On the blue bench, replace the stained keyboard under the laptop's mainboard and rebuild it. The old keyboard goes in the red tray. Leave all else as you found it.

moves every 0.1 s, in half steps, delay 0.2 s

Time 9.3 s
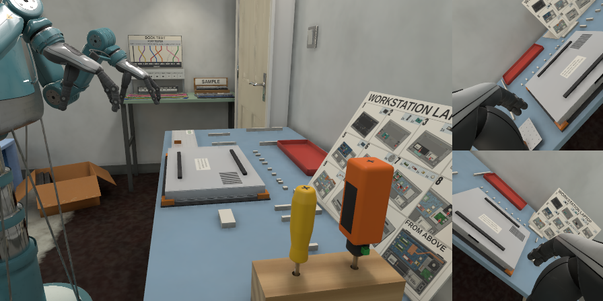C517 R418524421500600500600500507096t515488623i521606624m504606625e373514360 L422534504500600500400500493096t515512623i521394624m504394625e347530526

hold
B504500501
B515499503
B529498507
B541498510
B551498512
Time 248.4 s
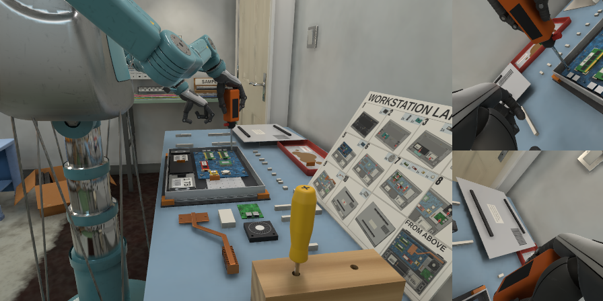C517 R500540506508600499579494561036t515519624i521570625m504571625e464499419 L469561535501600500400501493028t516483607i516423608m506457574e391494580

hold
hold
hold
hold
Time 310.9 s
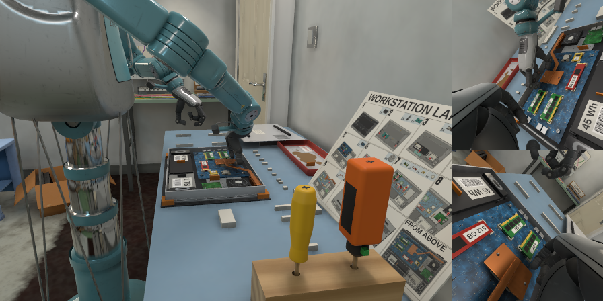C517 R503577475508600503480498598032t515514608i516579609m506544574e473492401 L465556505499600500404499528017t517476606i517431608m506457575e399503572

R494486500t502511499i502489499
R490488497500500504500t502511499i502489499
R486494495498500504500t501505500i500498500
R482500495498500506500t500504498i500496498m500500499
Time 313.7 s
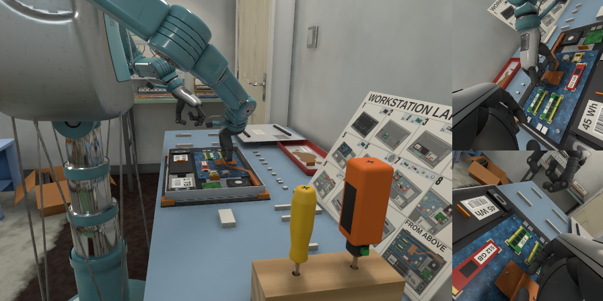C517 R496575474500600500481500598012t517528607i517567609m506543574e474490398 L465556505499600500404499528017t517476606i517431608m506457575e399503572

hold
Ri500499499
R500488498
R502464496
R509454491500506498500t500497500i500503500e520462473
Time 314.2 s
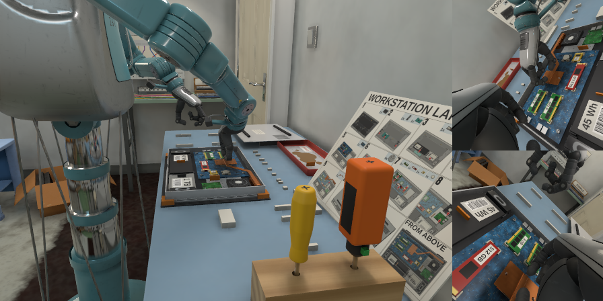C517 R496574474499600500481500598012t517528606i517566608m506543574e474489398 L465556505499600500404499528017t517476606i517431608m506457575e399503572

R513462483500520498500
R516474475500530500500
R518482471500534500500
R520486469498536500500 L507498492t500499500i500501500
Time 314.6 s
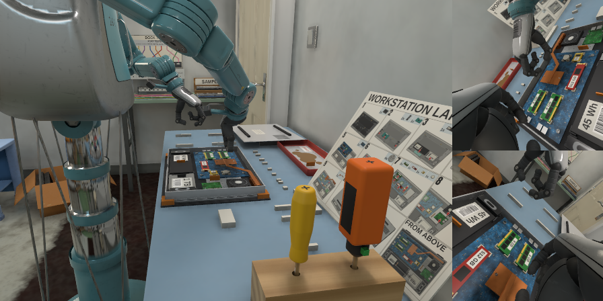C517 R498566471501600500490500599015t517526606i517568608m506543574e478483392 L465556505499600500404499528017t517476606i517431608m506457575e399502572

R520486467498538500500 L521494481498500500500
R520486467500538500500 L538488466
R520488467500538500500e496488466 L553484451498500500500
R520488467500536500500 L562480442498500500500
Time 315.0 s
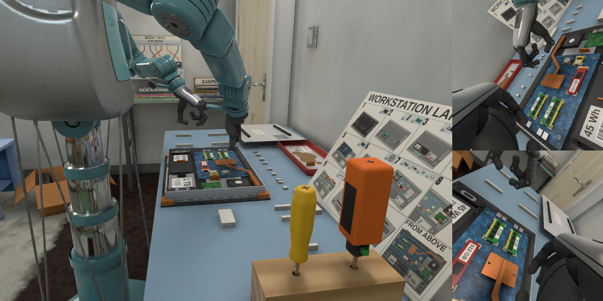C517 R501563465501600499513501599016t517525606i517569608m506543574e479476385 L467555504499600500404499528016t517475606i517431608m506457575e401504570

R520486467500536500500 L566480440498500500500
R520486467500538500500 L568478438496500500500
R520488467500538500500 L568478438
R522488467498538498500 L566478440
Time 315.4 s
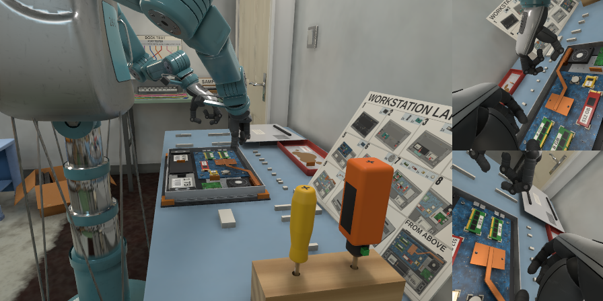C517 R506560457501600499541501591016t517525606i517569608m506543574e477476377 L481551491499600498404500528016t517475606i517432608m506457575e413509560

R522488467498536498500 L564480440498502498500e562492444
R522486467500536498500 L555482450
R522486467500538500500 L540488465498500500500
R520488467500538500500 L523492479
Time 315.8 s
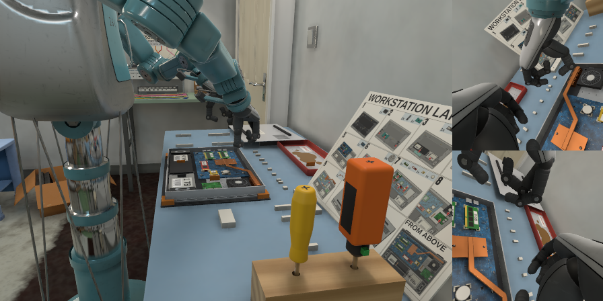C517 R511557451501600498564501577016t517525606i517569608m506543574e472479371 L495547478499600496404500528016t517475606i517432608m506457575e427509547

R520488467498536498500 L511496491
R520486467498536498500 L504498496498500498500
R520486467498536500500
R520488467500536500500e498498494
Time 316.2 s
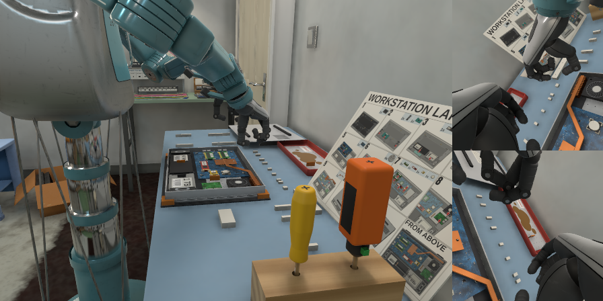C517 R514555444501600497581501559016t517525606i517569608m506543574e469482367 L499545474499600496404500528016t517475606i517432608m506457575e432508541

R520488467500536498500
R522486467498538498500
R522488467498538500500
R520488469498536500500
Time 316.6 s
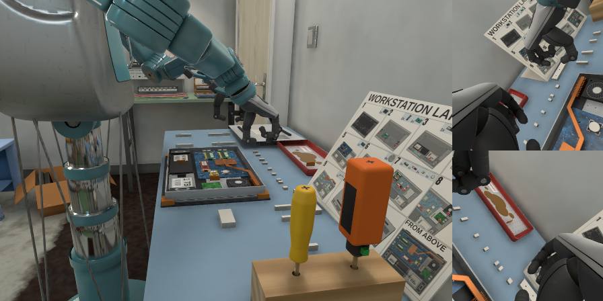C517 R519552436501600497595500533016t517525606i517569608m506543574e468482365 L499545474500600495404501528016t517475606i517432608m506457575e432508541

R520486467498536500500
R520486467498536500500
R522488467498536498500
R522488469500536498500
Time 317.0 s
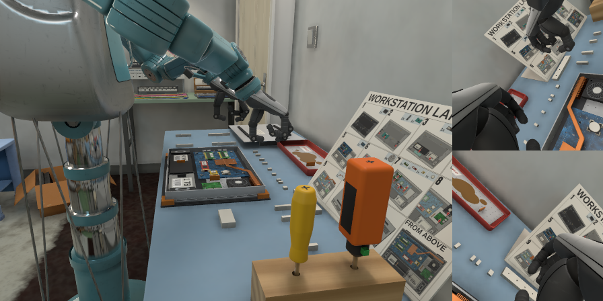C517 R524549430500600496600501506016t517525606i517569608m506543574e468482365 L499545474500600495404501528016t517475606i517432608m506457575e432508541

R520486469500536500500e507494509
R516488473498530500500
R513492483498520500500
R507496490500512500500
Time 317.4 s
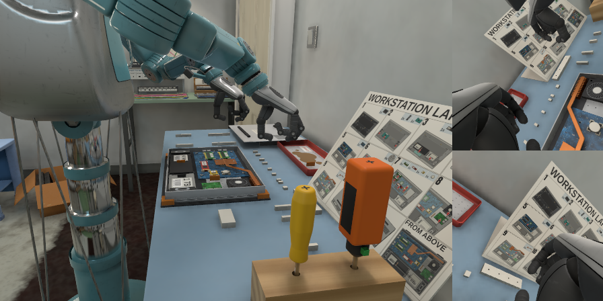C517 R528546423499600496598500480016t517525606i517569608m506543574e469482367 L499545474500600495404501528016t517475606i517432608m506457575e432508541

R504498494500506500500
R502500496498504500500
hold
R500500500
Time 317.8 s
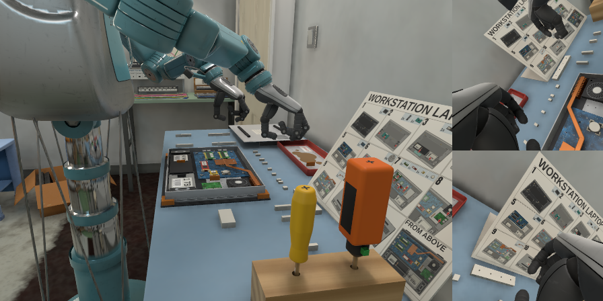C517 R529545421499600496596500472016t517525606i517569608m506543574e469482367 L499545474500600495404501528016t517475606i517432608m506457575e432508541

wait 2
B501503503
B505511511
B511522523
B516534536
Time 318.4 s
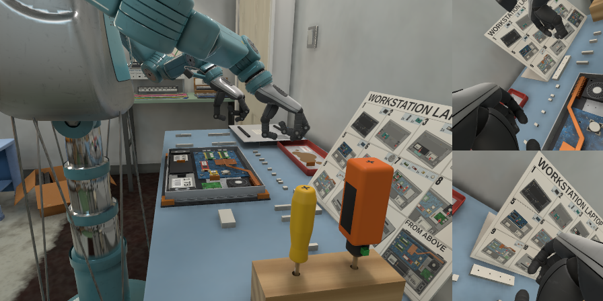C517 R530545421499600495596500472016t517525606i517569608m506543574e470482369 L499545474500600495404501528016t517475606i517432608m506457575e432508542

B520544546
B522551553
B524555558
B525557560
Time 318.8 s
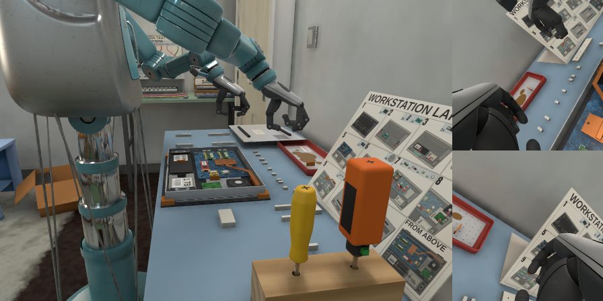C517 R536546444499600495598500480016t517525606i517569608m506543574e482482391 L501545494500600495402501520016t517475606i517432608m506457575e427508560

B525556559
L500500500 B523553556
B520547550
B517539541
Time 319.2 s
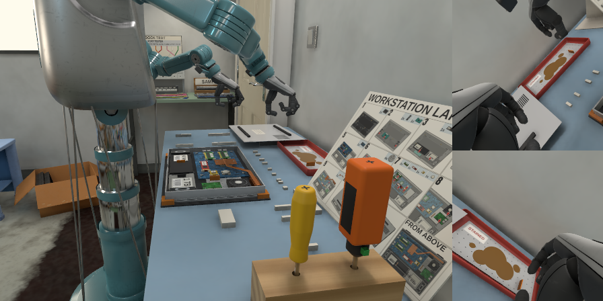C517 R542546503500600495600500500016t517525606i517569608m506543574e499482435 L498545545501600495400501500016t517475606i517432608m506457575e414508591

B513528531
B508517519
B503506507
hold
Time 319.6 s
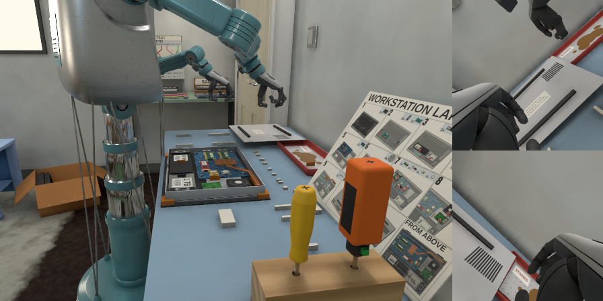C517 R539545541501600494599500513016t517525606i517569608m506543574e505482468 L490545577502600495401501487016t517475606i517432608m506457575e401508611

hold
hold
hold
hold
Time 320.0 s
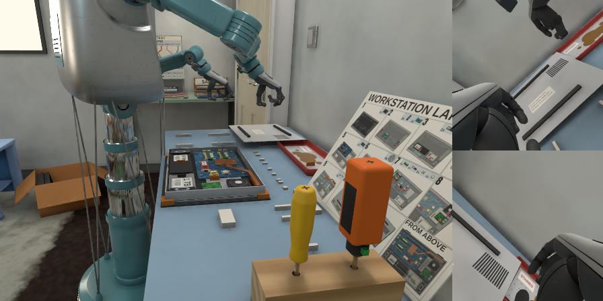C517 R539545543501600495599500514016t517525606i517569608m506543574e506482471 L489545579502600495401501486016t517475606i517432608m506457575e400508613

hold
hold
R500506500e494518498 L500506500e498510494
R500518502e484550497 L500518500e495532482
